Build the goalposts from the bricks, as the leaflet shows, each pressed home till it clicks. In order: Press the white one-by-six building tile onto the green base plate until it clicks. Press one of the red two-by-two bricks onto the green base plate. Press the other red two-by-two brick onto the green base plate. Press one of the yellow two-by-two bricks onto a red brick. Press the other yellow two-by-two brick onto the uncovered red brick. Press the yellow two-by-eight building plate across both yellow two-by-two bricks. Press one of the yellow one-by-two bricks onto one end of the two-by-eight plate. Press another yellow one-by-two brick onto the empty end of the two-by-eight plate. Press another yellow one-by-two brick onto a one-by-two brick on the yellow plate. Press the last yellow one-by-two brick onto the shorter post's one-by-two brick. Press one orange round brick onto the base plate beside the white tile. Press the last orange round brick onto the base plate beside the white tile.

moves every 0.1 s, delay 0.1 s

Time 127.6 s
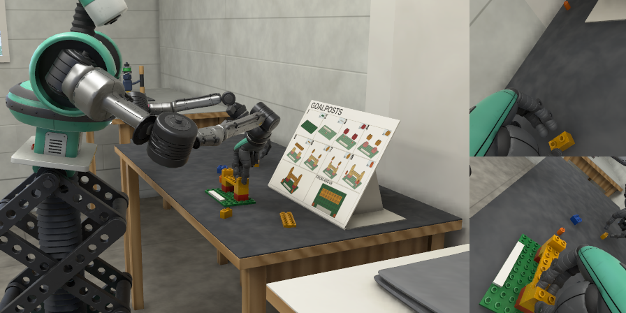C513 R505603640496600502465497594010t515534624i524558625m505559625r490543556l478542551e467558552 L520610748499600501400499509022t515472624i524435625m506435626r490459566l478461559e413570744

L500511499
L500507500
L499504501
hold
hold
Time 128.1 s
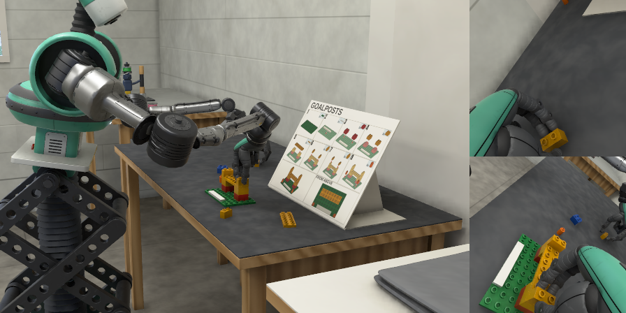C513 R505603640496600502465497594010t515534624i524558625m505559625r490543556l478542551e467558552 L520615748500600501400500508022t515472624i524435625m506435626r490459566l478461559e412571743

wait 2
R499498500t501516495i498491497m500493497 Lt500498500i500502500m500503500
R499497500t500506499i499497499m500497499 Lt500496500i500504500m500505500
R500497499t500499500i500501500m500501500 Lt500496500i500504500m500506500
R500495499i500501500m500501500 Lt500496500i500504500m500506500
R500488500t500499500i500502500m500502500 Lt500496500i500504500m500506499
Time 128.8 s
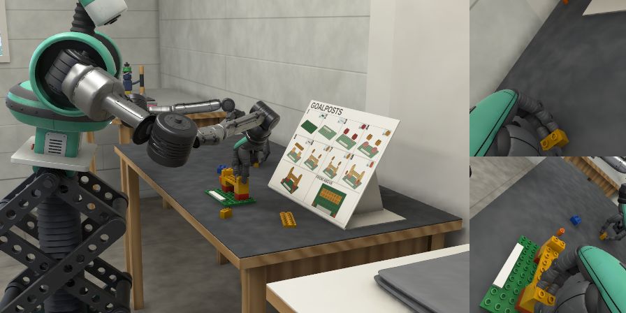C513 R505602640496600502465497594013t515532624i524560626m506561625r490543556l478542551e467558552 L520615748500600501400500508015t515468624i524438625m506440626r490459566l478461559e412571743

R499482498500499500500t500498500i500502500m500502500 L500498499t500501500i500505500m500501499
R495479486500493500500t500496500i500504500m500503500 L499488498t500495498i499502499m500503498
R490480472500487499500t500497500i500504500m500503500r500499502l500499502 L498477495500502500500t501484495i499505498m500507497r500500498l501500498
R486486461500482498500i500503500r500499504 L495470483500507500500t502475491i498508496m499511495r500500497
R484495456499479498500r500497505l501498505 L491470470499511500500i498510496l501500497
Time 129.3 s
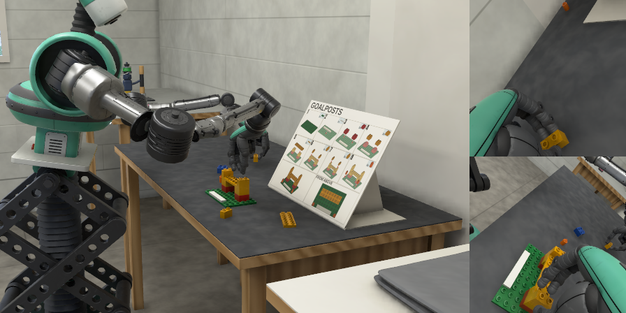C513 R502593632497600501453498588021t515528624i524564626m506564625r490542557l478541552e467555548 L519609746500600501401500510011t515467624i524440625m507442625r490459565l479461558e412570744

R484505455499478499500i500501500r500499506l501499503 L488474460499515500500t502477491i498511496m499512494r500500497
R485514458499479499500m501501500e488496480 L486479455500517500500r500500497l500500498
R488525466499483499500r500501503l500500502e489499485 L485484452500518500500l500500498
R491533476499488500500r500500502 L485487452499519501500r500500497l500499498
R495532487r500500502 L485489451499519501500
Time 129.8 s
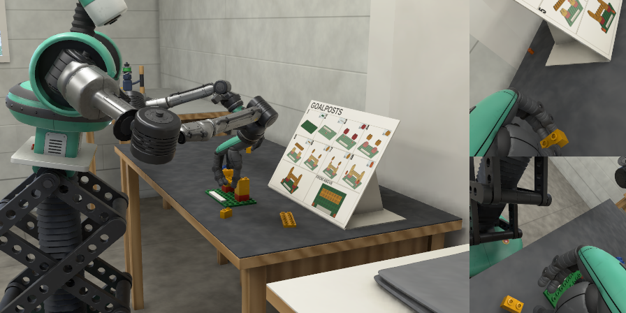C513 R495602611500600500425500566023t515528624i524566626m507566625r490541564l478540557e460554537 L512597721500600501409500542010t515466624i523440625m506442625r491460560l479460554e410569746

R498526495499498500500l500500502 L485489450499519500500r500499497l500499498
R499515499 L486488450499518500500
L486488451499518500500
Rl501499501 L485489452499519500500r499499499l500499498
R500499500 L485489451499519500500
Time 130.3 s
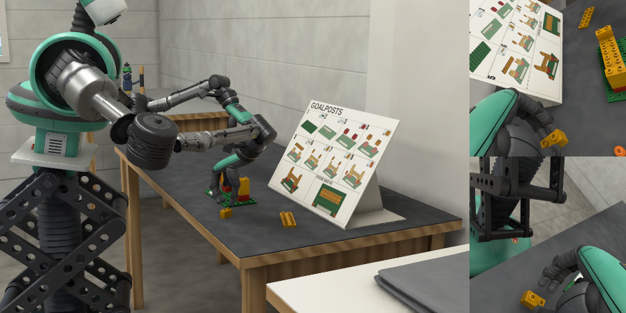C513 R494609609500600499424501565023t515528624i524566626m507566625r490541566l478540559e459556537 L505592698501600500426500567010t515466624i523440625m506442625r491459557l479459552e413570744

L485490451500518501500
L485492451500518501500r500499499
L486498453499518500500
L487505457499517500500
L490513470499511500500
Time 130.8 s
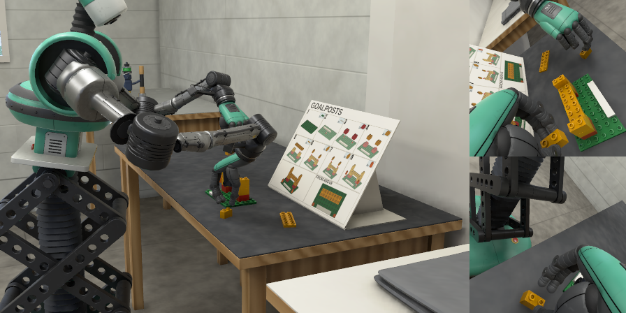C513 R495609609500600499424501565023t515528624i524566626m507566625r490541566l479539560e459556537 L497589672500600500453500588010t515466624i523440625m506442625r490457556l478458551e422573737

L494518483500506500500
L497513494
hold
L500500500
hold
hold
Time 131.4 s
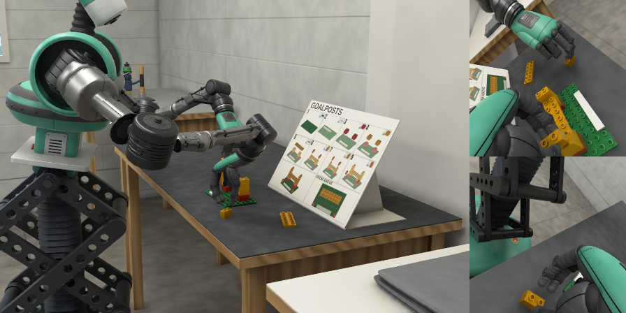C513 R495609609500600499424501565023t515528624i524566626m507566625r490541566l479539560e459556537 L495594665500600500460500592010t515466624i523440625m506442625r490457556l478458551e423575733

hold
L500501500499502500500
L501503499498505501500
L501504499498505501500
L501505500499503500500
L500505500
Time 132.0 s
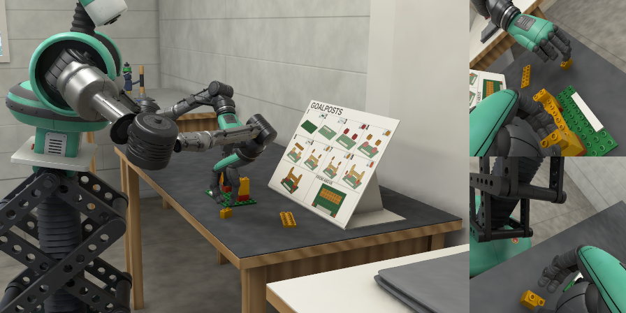C513 R495609609500600499424501565023t515528624i524566626m507566625r490541566l479539560e459556537 L495596665500600498466502594010t515466624i523440625m506442625r490457556l478458551e424576732

L499505500
L499505500
L500505500
L500506500
L500507500
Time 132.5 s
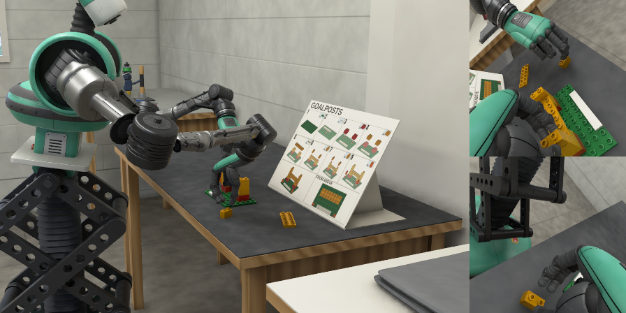C513 R494609609500600499424501565023t515528624i524566626m507566625r490541566l479539560e459556537 L495598665500600498466502594010t515466624i523440625m506442625r490457556l478458551e423576732

L500507501
L500509501
L500509501500500501500
L501500500500500500500
hold
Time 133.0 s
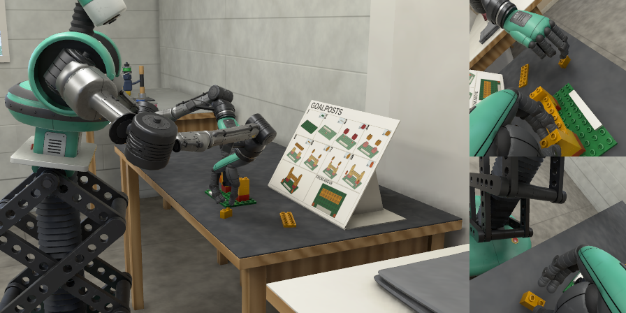C513 R494609609500600499424501565023t515528624i524566626m507566625r490541566l479539560e459556537 L495598665500600497466503594010t515466624i523441625m506442625r490457556l478458551e423576732

hold
L499501500500500501500
hold
hold
R501505500500499500500
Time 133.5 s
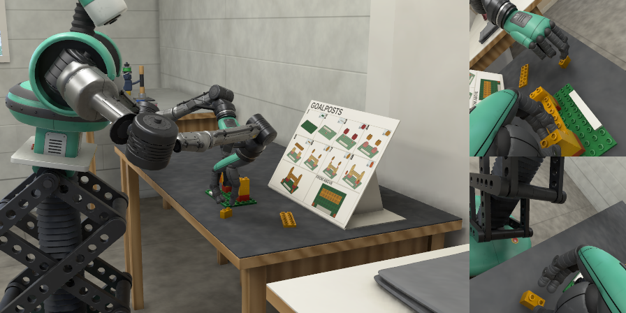C513 R494609609500600499424501565023t515528624i524566626m507566625r490541566l479539560e459556537 L495598665500600497466502594010t515466624i523441625m506442625r490457556l478458551e423576732

R501510499
R500514500501499500500
R500514500
R500511500
R500507500
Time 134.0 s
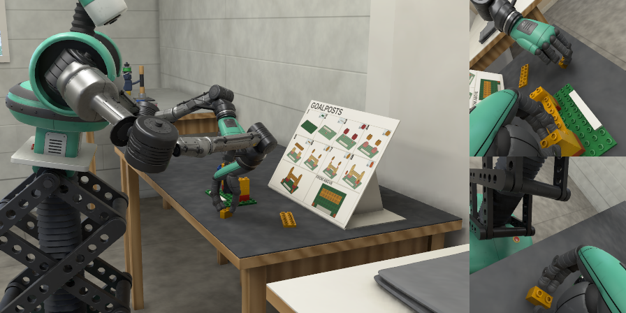C513 R495615609500600500423500564023t515528624i524566626m507566625r490541566l479539560e458558538 L495598665500600497466503594010t515466624i523441625m506442625r490457556l478458551e423576732

hold
R500501500
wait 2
Rt500502500i500497500m500497500 L499500501t501483494i499508497m500509497
Rt500505500i500494500m500495500 Lt500494498i500503499m500503499
Rm500495500 L499498500t500501500i500499500m499500500
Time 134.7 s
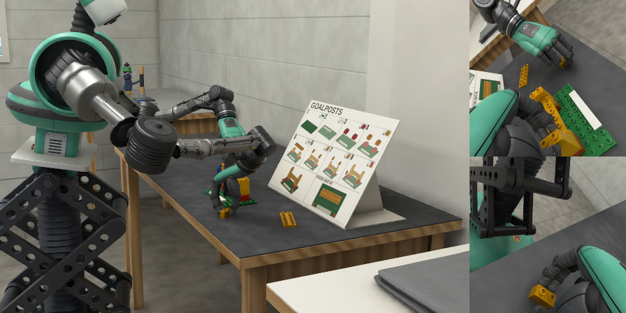C513 R495616609500600500423500564022t515528624i524565626m507565625r490541566l479539560e458558538 L495598665500600497466502594010t515466624i523440625m506442625r490457556l478458551e423576732

Rt500504500i500494500m500495500 L500496500t500501500m499499500
R500500500t500501500i500494500m500494500 L500487500t500501500i500498500m500498500
R500498500t501504499i499497499m500498499 L500479503500499500500t500502500i500498500m500498499
R501488502500501500500t502514496i498495498m499495497r500500498l500501498 L498474517500492500500t500503500i500496500m500497499
R502477507500503500500t503523491i498492496m499492495r500500497l501500497 L497475533501485501500i500498500m500495500r500501502l500501502
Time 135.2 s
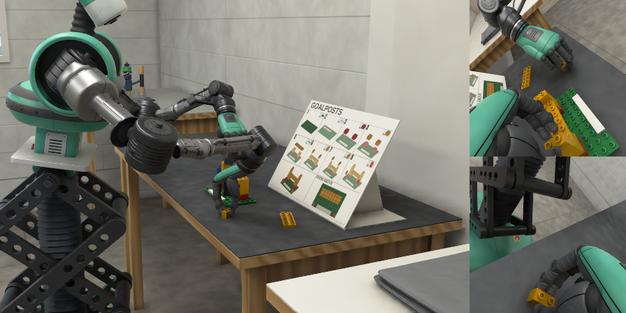C513 R495615609500600500423500564013t515531625i524558626m507559626r490541566l479539560e458558538 L495592666500600497464502593016t515469624i523437625m506439625r490457556l478458551e423574734

R506469518500507500500t503524491i498489496m499490495r500500497l501500497 L495482545501480501500i500498500r500501504l500501503
R510466530500512500500t502523491i498487495m499489495r500500497l501500498 L494489551501477500500r500503505l501503504
R514468538500516500500r500500497l500500498 L494495553501475500500r500501506l501501505
R515471541500518500500r500500497l500500498e516494520 L494498553501475501500
R516475542500519500500r500500497l500500498e516494521 L494499553501476501500r500499503l500500503
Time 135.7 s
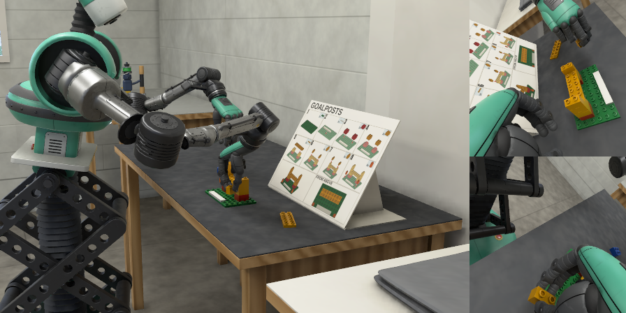C513 R500600623500600500437500578010t515534624i523559626m506559625r490540561l479539555e465555545 L492585691500600498430501572022t515471624i523435625m506434625r490460563l479461556e407568748

R515481540500518500500e514496521 L494499554501476500500r500500502
R511494531500514500500r500501497l500501498 L494500553501476500500r500500502l500500502e466486514
R507504521500509500500 L494500553501476501500e469487510
R504506510500505500500 L494502550501476501500r500500501e473490506
Rr499501499l500501499 L494506547502478500500e476495502
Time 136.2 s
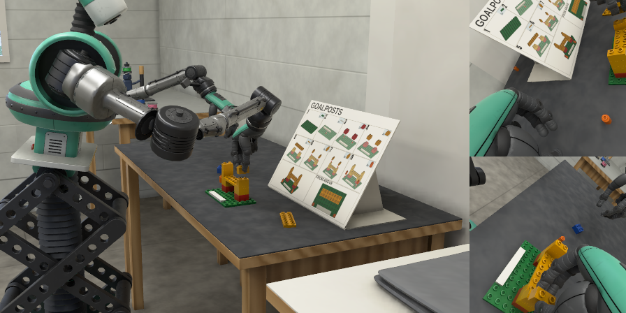C513 R506595639499600499458501591010t515534624i523559626m506559625r490541557l479540552e469555553 L489585720500600499406500534022t515471624i523435625m506434625r490459566l478461559e389560755

L495511535502484500500
L497515522501490500500
Rr500501499l500501499 L499511511500495500500
hold
hold
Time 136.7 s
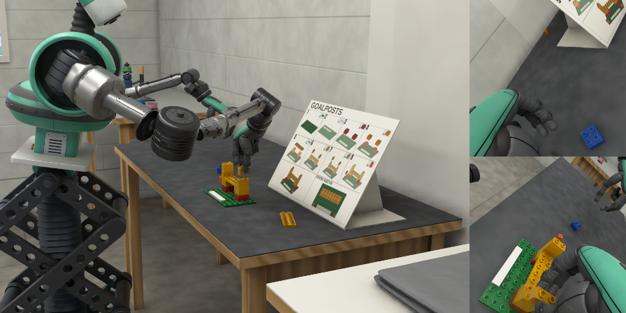C513 R506595639500600499459500591010t515534624i523559626m506559625r490542556l478542551e469555553 L488590733500600500401500513022t515472624i523435625m506434625r490460566l478461560e383562754

hold
hold
R499500500501500500500
R498500502502501501500
R498501503503501503500
R498502502t501522492r500501500
